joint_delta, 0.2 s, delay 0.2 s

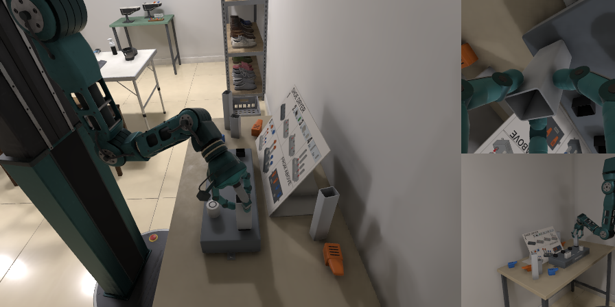R joints 0 -2 122 -31 -75 -130, 465 -60 168, 32 -2 -95, -61 76 -22, 34, tips 0 -25 152, 21 12 152, -23 13 152. Torso joints 740. Base. Camera 553 -496 689, -19 76 -62, 98 20 -6

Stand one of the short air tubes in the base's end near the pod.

R500494484496519512485t500510496i488493494m512491494 B500500500
